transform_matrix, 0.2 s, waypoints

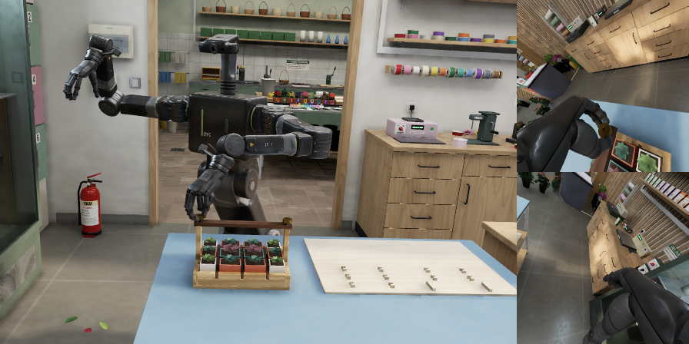R 326 -439 446, 0 0 -100, 100 0 0, 96, tips 15 -12 123, 21 106 124, 4 106 125, -13 107 122, -28 104 102. L 564 262 180, -1 0 -100, -97 24 1, 20, tips 16 -30 124, 24 -64 125, 6 -65 125, -10 -40 60, -21 -40 55. Base. Camera 1631 989 657, -86 -44 -26, -46 88 5
right matrix: 0.002 1.000 0.002 0.326 1.000 -0.002 0.001 -0.439 0.001 0.002 -1.000 0.446; gripper: 0.096; thumb: 0.015 -0.012 0.123; index: 0.021 0.106 0.124; middle: 0.004 0.106 0.125; ring: -0.013 0.107 0.122; little: -0.028 0.104 0.102
left matrix: -0.241 -0.970 -0.012 0.564 -0.970 0.241 -0.002 0.262 0.005 0.011 -1.000 0.180; gripper: 0.020; thumb: 0.016 -0.030 0.124; index: 0.024 -0.064 0.125; middle: 0.006 -0.065 0.125; ring: -0.010 -0.040 0.060; little: -0.021 -0.040 0.055
base: 0.000 0.000 0.000

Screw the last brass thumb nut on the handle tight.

right matrix: 0.002 1.000 0.001 0.326 1.000 -0.002 0.001 -0.439 0.001 0.001 -1.000 0.446
left matrix: -0.594 -0.804 -0.008 0.565 -0.804 0.594 -0.005 0.262 0.009 0.004 -1.000 0.180; gripper: 0.005; thumb: 0.015 -0.041 0.121; index: 0.023 -0.057 0.123; middle: 0.006 -0.059 0.123; ring: -0.010 -0.041 0.057; little: -0.021 -0.041 0.053
